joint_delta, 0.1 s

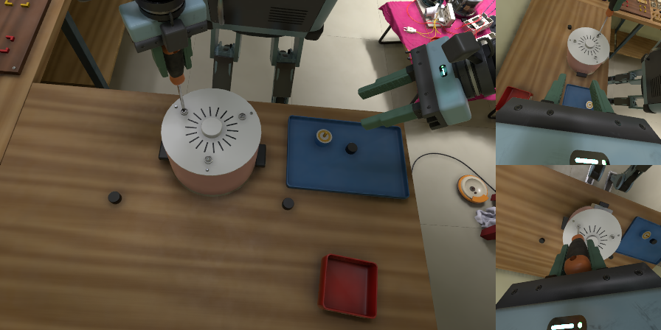R joints 126 43 -83 129 -72 96 -123, 347 -152 283, 0 0 -100, -52 85 0, 33. L joints 121 64 -86 117 127 -63 140, 425 165 323, 1 -71 -71, -100 -1 -1, 46. Torso joints 446. Base. Camera 718 -31 730, -40 4 -92, -7 100 7

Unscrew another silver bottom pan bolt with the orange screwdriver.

R484502502501491501426468 L495499497499499503497500 T502 B500500500
